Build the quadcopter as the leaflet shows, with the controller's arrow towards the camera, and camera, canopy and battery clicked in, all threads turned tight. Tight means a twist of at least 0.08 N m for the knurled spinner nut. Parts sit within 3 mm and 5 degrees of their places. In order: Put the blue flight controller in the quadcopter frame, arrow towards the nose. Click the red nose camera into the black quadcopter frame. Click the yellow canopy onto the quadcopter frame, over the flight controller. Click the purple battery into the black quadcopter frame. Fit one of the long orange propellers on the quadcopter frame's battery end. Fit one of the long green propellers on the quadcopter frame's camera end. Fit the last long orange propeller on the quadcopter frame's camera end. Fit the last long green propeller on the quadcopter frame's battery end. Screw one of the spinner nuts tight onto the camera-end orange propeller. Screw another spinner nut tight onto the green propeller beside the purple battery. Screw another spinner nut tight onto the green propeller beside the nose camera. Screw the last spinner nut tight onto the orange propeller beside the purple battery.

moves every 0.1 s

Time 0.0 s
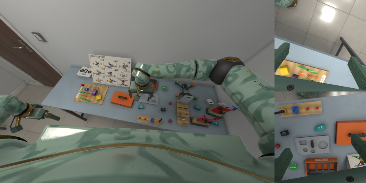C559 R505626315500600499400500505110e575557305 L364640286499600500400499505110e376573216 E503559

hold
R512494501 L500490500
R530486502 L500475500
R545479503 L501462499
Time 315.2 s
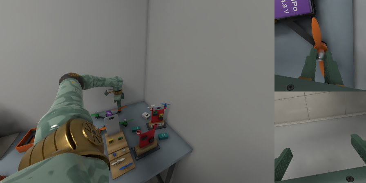C526 R609594180499600500449500586110e580534114 L462611404500600501505499600015e428536344 E560526

L500499500500513500500
hold
hold
L499499500500478500510
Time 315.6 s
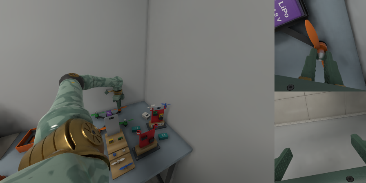C526 R609594180499600500449500586110e580534114 L462611404500600501516499599015e428536344 E560526

L499499500500456500507
L499499500500446500500
L500500499500445500500
L500500499500445500500
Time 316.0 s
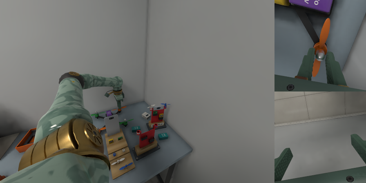C526 R609594180499600500449500586110e580534114 L462611404500600501449499586022e428534344 E560526

L500500499500445500500
L500499500500444500500
L499499500500445500500e501498500
L499500500500445499500
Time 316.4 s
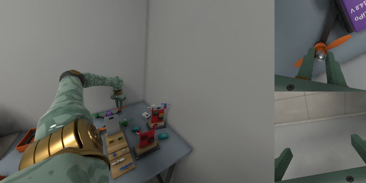C526 R609594180499600500449500586110e579534114 L462610404499600501403499524022e429533344 E560526

L499500499500445499500
L500499499500444500500
L500500500500445500500
L500500500500445500500
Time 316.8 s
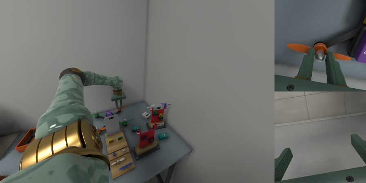C526 R609593180500600500449500586110e579534114 L462610404500600501415501448022e430530344 E560526

L499500500500445500500
L499499499500446500500
L499499500500445500500
L499500500500445500500
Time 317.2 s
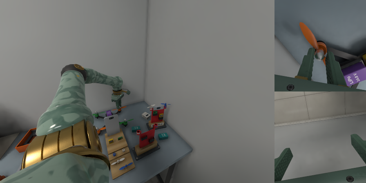C526 R609593180500600500449500586110e579534114 L462610404500600501477501403022e433526344 E560526

L499500500500452500478
L500499500500489499500
L500499500500530500500
L500499500500551500500
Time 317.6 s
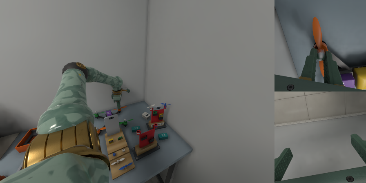C526 R609593180499600500449500586110e579534114 L462611404500600501496501400014e434525344 E560526

L500499499500555500500
L501499499500555500500
L500499499500555500500
L500499500500555500500
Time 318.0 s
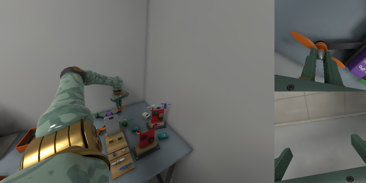C526 R609593180499600500449500586110e579534114 L462611404500600501426501432014e431529344 E560526

L500499500500555500500
L500499499500555500500
L500498499500555500500
L500499499500555500500
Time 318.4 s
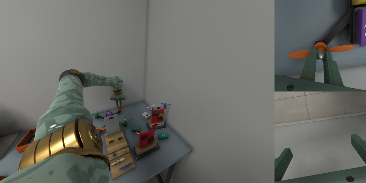C526 R609593180499600500449500586110e579534114 L462611404500600501400500505014e429532344 E560526

L500499499500555500500
L500499500500555500500
L499499500500555500500
L499498500500555500500
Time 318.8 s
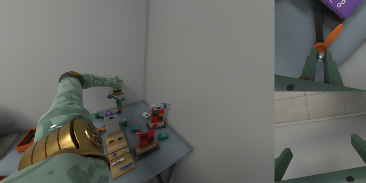C526 R609593180499600500449500586110e579534114 L462611404500600501434499575014e428534343 E560526

L500498499500555500500
L500499499500555500500
L500499500500547501510
L500499500500511500508
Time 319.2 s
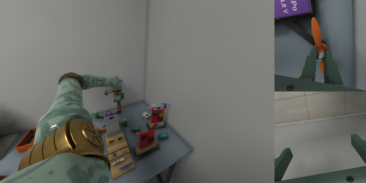C526 R609593180499600500449500586110e579534114 L462611404500600501503499600014e428536343 E560526

L500498500500471500500
L499499499500449500500
L500500499500444500500
L499500499500445500500
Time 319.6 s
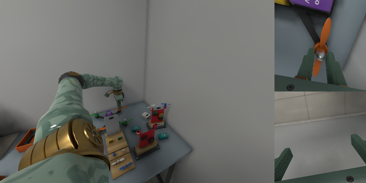C526 R609593180499600500449500586110e579534114 L462610404500600501449499586022e428534343 E560526

L499500500500445500500
L499500500500445500500
L500499500500445499500e500499500
L500499500500445499500
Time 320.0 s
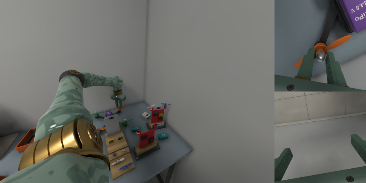C526 R609593180499600500449500586110e579534114 L462611404500600501403499524022e429533344 E560526

L500500499500445500500
L499500499500445500500
L500500500500446500500
L499499500500445500500
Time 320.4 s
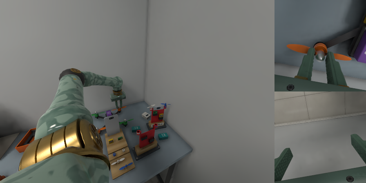C526 R609594180499600500449500586110e579534114 L462611404500600501415500448022e430531344 E560526

L499499500500445500500
L499499500500445499500
L500500499500445499500
L500499500500446500500
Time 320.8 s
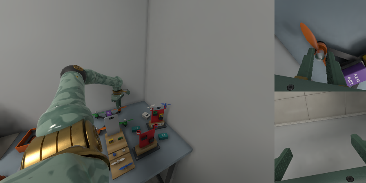C526 R609594180499600500449500586110e579534114 L462611404500600501478501402022e432527344 E560526

L499500500500449500500
L499500500500467500500
L500500499500487500500
L500499500
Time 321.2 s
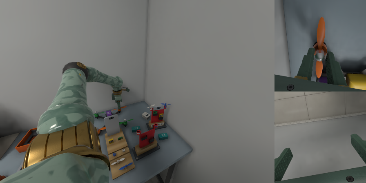C526 R609594180499600500449500586110e580534114 L462611404500600501527501404022e435524345 E560526

hold
L499499500500504500497
L500500500500522500496
L500500500500542500497
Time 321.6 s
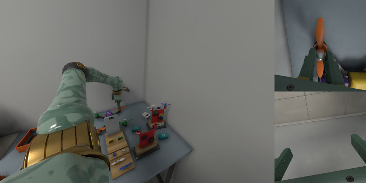C526 R609594180499600500449500586110e579534114 L462611404500600501515501401018e434525345 E560526

L500500500500553500500
L500499499500556500497
L500499499500555500500
L500499499500555500500
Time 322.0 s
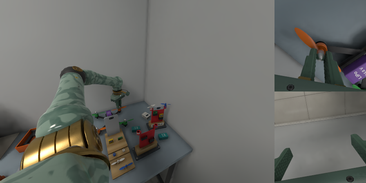C526 R609593180499600500449500586110e579534114 L462611404500600501441501420015e431529344 E560526

L500499500500554500500
L501499500500555500500
L500499500500555500500
L500499500500555500500
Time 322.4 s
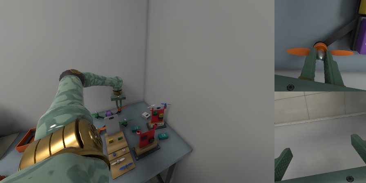C526 R609593180499600500449500586110e580534114 L462611404500600501401500486015e429532344 E560526

L500499500500555500500
L500499500500555500500
L500499500500555500500
L500499500500554500500
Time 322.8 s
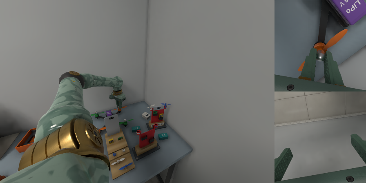C526 R609593180499600500449500586110e580534114 L462611404500600501421499561015e428534344 E560526

L500499500500554500500
L500499500500555500500
L500499500500555500500
L500499500500547500507
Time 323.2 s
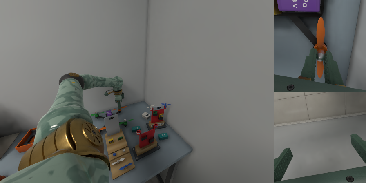C526 R609593180499600500449500586110e580534114 L462611404500600501487499599015e428536344 E560526

L500499500501510500500
L500499500500469500500
L499499499500448500500
L499500499500443500500
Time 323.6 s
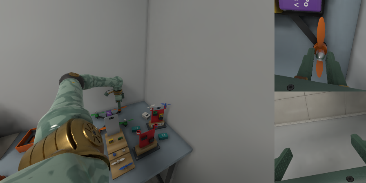C526 R609594180499600500449500586110e579534114 L462611404500600501466499594022e428535344 E560526

L500500499500443500500
L500500500500442499500
L499500500500443499500
L499499500500443500500e501497500
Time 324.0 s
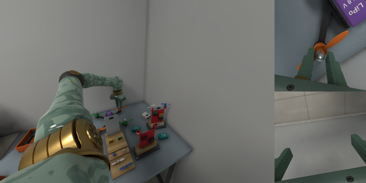C526 R609594180499600500449500586110e579534114 L462611404500600501408500539022e429533344 E560526

L500499499500443500500
L500499500500443500500
L500500500500443500500
L499500500500443500500
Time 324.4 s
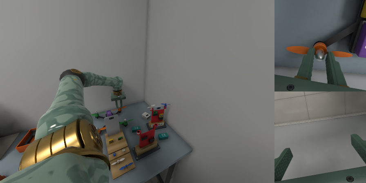C526 R609594180499600500449500586110e580534114 L462611404499600501409500458022e430531344 E560526

L499499499500443499500
L499499499500444500500
L500500499500443500500
L500500500500443500500
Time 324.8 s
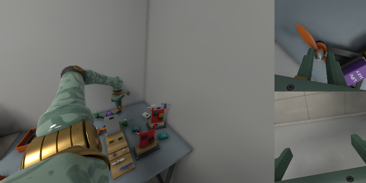C526 R609594180500600500449500586110e580534114 L462611404500600501469501405022e432527344 E560526

L499499500500443500500
L499499500500451500497
L500499500500487500496
L500499500500527500500
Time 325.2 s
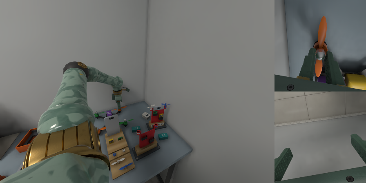C526 R609594180499600500449500586110e579534114 L462611404499600501525501403018e435524345 E560526

L500500500500548499497
L500500500500552499500
L500500499500552500497
L500500499500552500500
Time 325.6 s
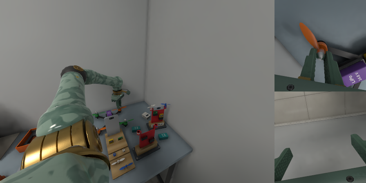C526 R609594180499600500449500586110e580534114 L462611404500600501456501410016e432528344 E560526

L500500499500552500500
L500500499500552500500
L500500499500552500500
L500499499500552500500
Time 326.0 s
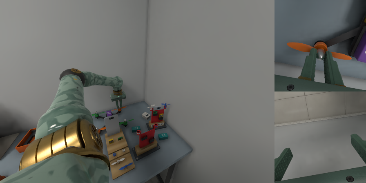C526 R609594180499600500449500586110e580534114 L462611404500600501407500464015e430531344 E560526

L500499499500552500500
L500499499500552500500
L499499499500552500500
L499499499500552500500
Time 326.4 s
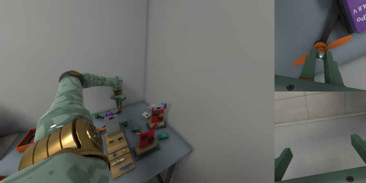C526 R609594180499600500449500586110e580534114 L462611404500600501407500538015e429533344 E560526

L499499500500551500500
L500499500500548500500
L500499500500531500500
L500499500500513500496
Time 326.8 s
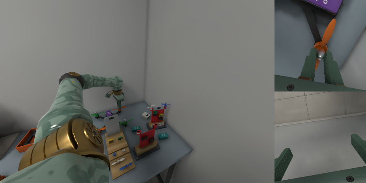C526 R609594180499600500449500586110e580534114 L463611404500600501448499585016e428535344 E560526

L499499500500502500508
hold
hold
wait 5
L499499499501505500504
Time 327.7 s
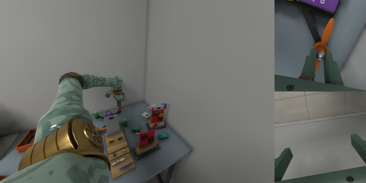C526 R609594180499600500449500586110e580534114 L462611404500600501449500586015e428535344 E560526

L500499499501510500500
L500499499500513500500
L500499500500513500500
L500499500500513500500
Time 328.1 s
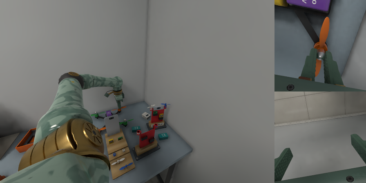C526 R609594180499600500449500586110e580534114 L462611404500600501464499593015e428535343 E560526

L500499500500513500500
L500499500500513500500
L500499500500513500500
L500499500500513500500
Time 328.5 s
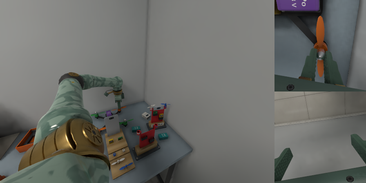C526 R609594180499600500449500586110e580534114 L462611404500600501482499598015e428535343 E560526

L499499500500513500500
L499499500500513500500
L500499500500512500500
L500499500500508500500
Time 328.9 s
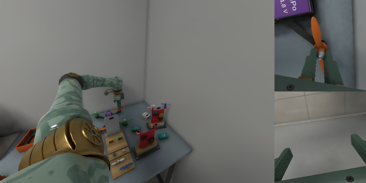C526 R609594180499600500449500586110e580534114 L462611404500600501500499600015e428536343 E560526

hold
hold
L499499500501506500500
L500499500501512500500
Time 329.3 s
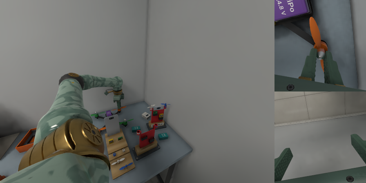C526 R609594180499600500449500586110e580534114 L462611404500600501505499600015e428536343 E560526

L500499500500515500500
L500499500500514500500
L500499500500509500500
hold
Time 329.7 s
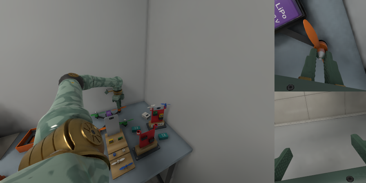C526 R609594180499600500449500586110e580534114 L462611404500600501523499597015e428536343 E560526

hold
L500499500500500500512
hold
L499499500
